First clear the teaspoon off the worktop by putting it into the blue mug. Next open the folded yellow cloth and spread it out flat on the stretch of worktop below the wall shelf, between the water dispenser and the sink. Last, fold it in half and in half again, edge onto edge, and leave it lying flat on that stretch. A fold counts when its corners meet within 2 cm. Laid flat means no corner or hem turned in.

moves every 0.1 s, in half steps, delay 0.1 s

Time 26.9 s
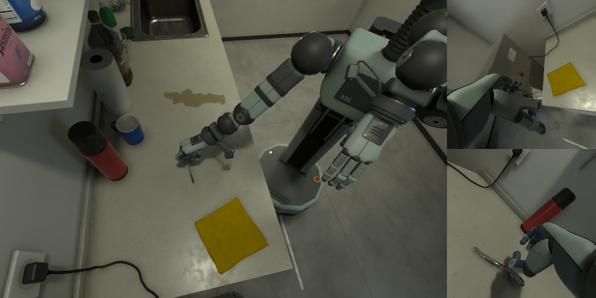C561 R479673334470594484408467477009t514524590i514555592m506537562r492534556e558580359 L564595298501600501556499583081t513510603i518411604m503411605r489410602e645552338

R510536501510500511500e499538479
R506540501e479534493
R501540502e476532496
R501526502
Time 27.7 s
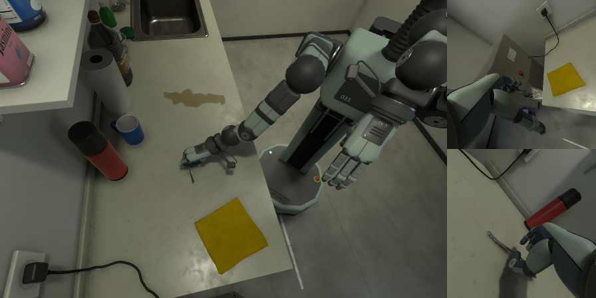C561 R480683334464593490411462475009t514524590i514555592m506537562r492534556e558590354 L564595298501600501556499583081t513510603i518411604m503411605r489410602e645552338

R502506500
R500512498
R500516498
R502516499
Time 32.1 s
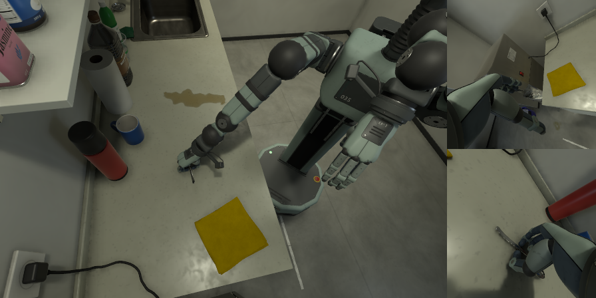C561 R480688333503600501404504473008t515524590i516552591m506537555r492534549e547587362 L564595298501600501556499583081t513510603i518411604m503411605r489410602e645552338

R504492501t500501500i499502500m500500505r500500504
R502476500m500500504r500500503
R502458500
R502452500
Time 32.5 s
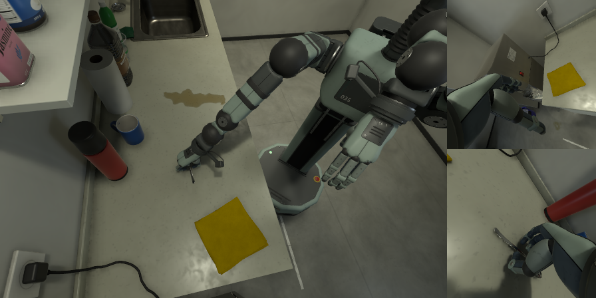C561 R480685333503600501404504473011t514523591i514556591m506537561r492534554e547586362 L564595298501600501556499583081t513510603i518411604m503411605r489410602e645552338

R504456501r500500501
R503472503
R502488500
hold
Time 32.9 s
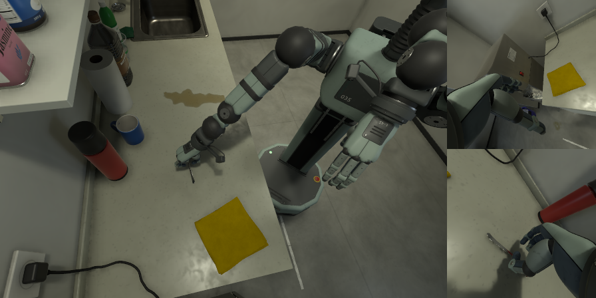C561 R481678334503600501404503473010t514523590i514556591m506537562r492534556e549580364 L564595298501600501556499583081t513510603i518411604m503411605r489410602e645552338

hold
hold
Rt500497503i500504505m499500504
Rt500489511i500514512m499503519
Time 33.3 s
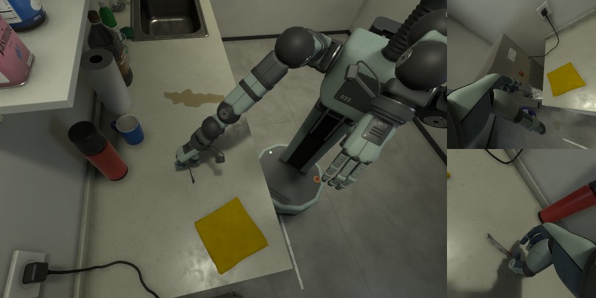C561 R480678333503600501404504473010t514523591i514556592m506537562r492534556e549580364 L564596298501600501556499583081t513510603i518411604m503411605r489410602e645552338

Rt501478514i501526513m499522537
Rt499474509i503527506m499544537
Rt499478502i505515501m501544522
Rt498488499i505506499m502532506
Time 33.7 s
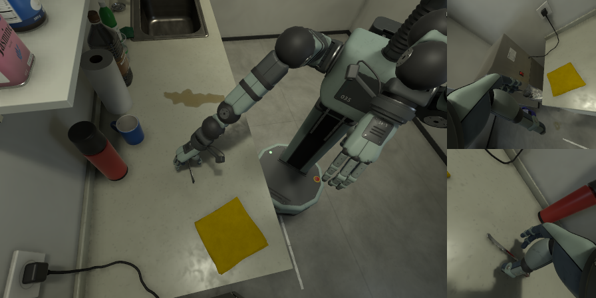C561 R480678333503600501404503473064t514499605i516585605m504566604r492534556e549580364 L564595298501600501556499583081t513510603i518411604m503411605r489410602e645552338

Rt499494499i503503500m501516500
Rt499497499
hold
R504498501502500500500t500505501i500499500m500499499
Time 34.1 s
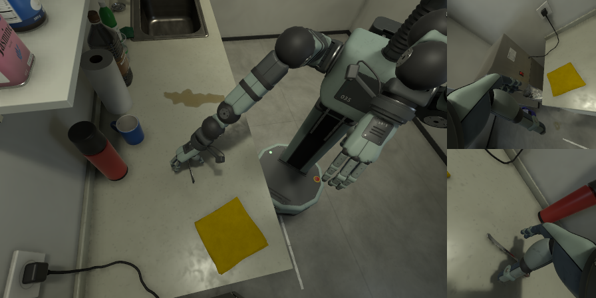C561 R480678333503600501404503473080t513490603i520588605m505590606r492534556e549580364 L564595298501600501556499583081t513510603i518411604m503411605r489410602e645552338

R504504499511500499500t500509502i500496501m500495500
R505510497517500498500t500512501i500494500m500491500
R507512498519500497500t500512500i500493499m500490500
R507510498519498497500t500510500i500493499m500489500
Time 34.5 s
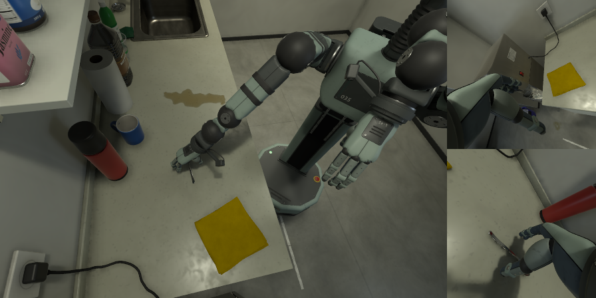C561 R481680333505599509404507473069t513500605i519581606m505583605r492534556e550582362 L564595298501600501556499583081t513510603i518411604m503411605r489410602e645552338

Rt500510500i500493499m500489500
R504500501504500501500t500510500i500491500m500489500
R503498503t500511500i500490500m500489500
Rt500511500i500489500m500489500
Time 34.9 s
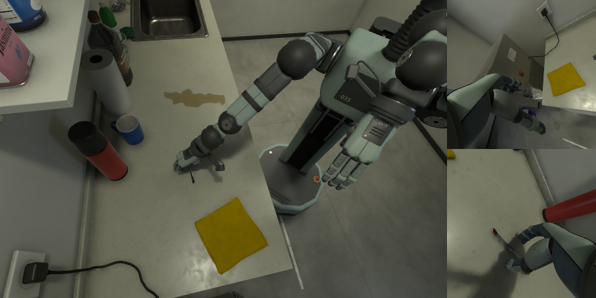C561 R481681333506598516404510473044t513513605i519570605m505569605r492534556e551585360 L564595298501600501556499583081t513510603i518411604m503411605r489410602e645552338

Rt500510500i500489500m500489500
Rt500503500i500489500m500495500
Rt500503500i500495500m500495500
Rt500501500i501500500m500499500
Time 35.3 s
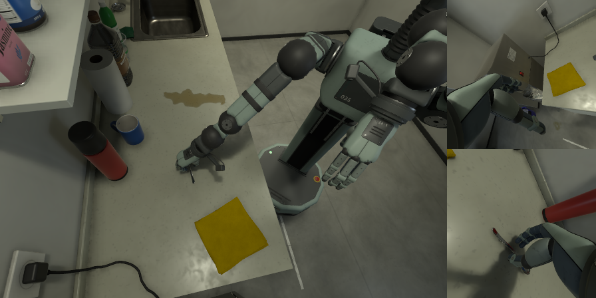C561 R481681333506598516404510473023t513522605i519557605m505558605r492534556e551585360 L564595298501600501556499583081t513510603i518411604m503411605r489410602e645552338

Rt500506498i500499499m500497499r500500499
R504504501t500500499i500499500m500499500r500501500
R504510501t500503499i500497499m500498499r500500499
R502512499500500498500t500504499i500497499m500497499r500500497
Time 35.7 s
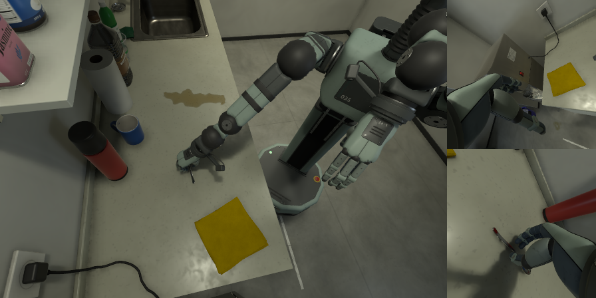C561 R481682333506598517404510473018t513525604i520556605m505556605r492534555e551585360 L564595298501600501556499583081t513510603i518411604m503411605r489410602e645552338

R502510499t500505499
R502506500i500499500
Rt500496501i500503501m500501501r500500503
Rt500496501r500500503
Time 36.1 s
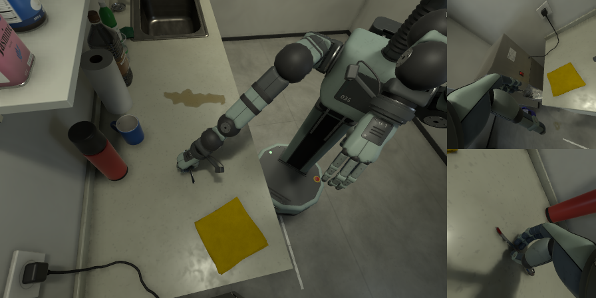C561 R481684333507598517404511473011t513529603i520553604m505553604r492534552e550587359 L564596298501600501556499583081t513510603i518411604m503411605r489410602e645552338

R504498501t500501500i499500500m500499500r500500501
Rt500498501i500501501m500501501r500500501
Rt500502500i500499500m500499500r500500499
Rt500497501m500501500r500500501
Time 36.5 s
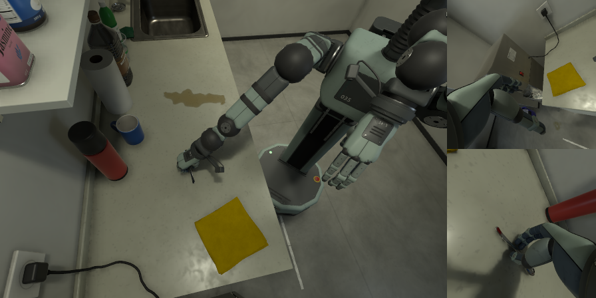C561 R481684333507598517404511473016t513526604i519556605m505554605r492534555e550587359 L564595298501600501556499583081t513510603i518411604m503411605r489410602e645552338

R504498499m500501500
hold
hold
hold
